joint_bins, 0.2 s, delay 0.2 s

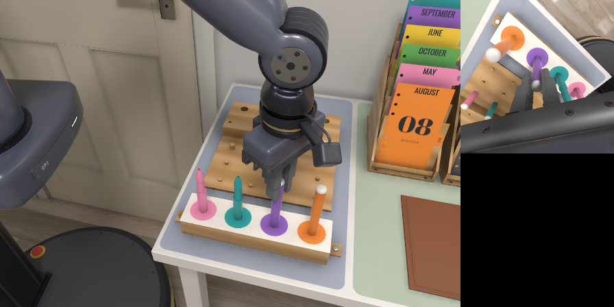R joints 7 50 77 0 53 35, 566 -67 124, 0 -1 -100, -68 -74 0, 15. Torso joints 545. Base. Camera 535 -436 537, -8 72 -69, 100 10 -2

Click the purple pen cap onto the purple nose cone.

128 127 127 128 130 128 0 128 128 128 128
